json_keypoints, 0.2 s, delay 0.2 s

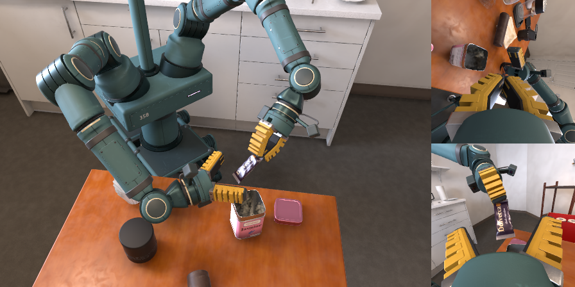R 676 -121 211, 24 97 9, 97 -24 6, 87. L 686 -54 247, 15 -78 -60, -20 -62 76, 0. Camera 1040 -452 831, -55 41 -73, 60 80 0
{"right": {"points": [647.8, -237.0, 199.6, 624.4, -108.0, 207.5, 728.0, -133.8, 213.7]}, "left": {"points": [668.3, 39.7, 318.9, 683.9, -60.7, 254.3, 687.8, -48.3, 239.1]}}

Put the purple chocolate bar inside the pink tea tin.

{"right": {"points": [646.4, -244.1, 198.9, 622.9, -115.0, 205.5, 726.7, -140.9, 211.9]}, "left": {"points": [668.7, 44.5, 329.5, 684.7, -54.0, 262.0, 688.7, -41.1, 247.3]}}
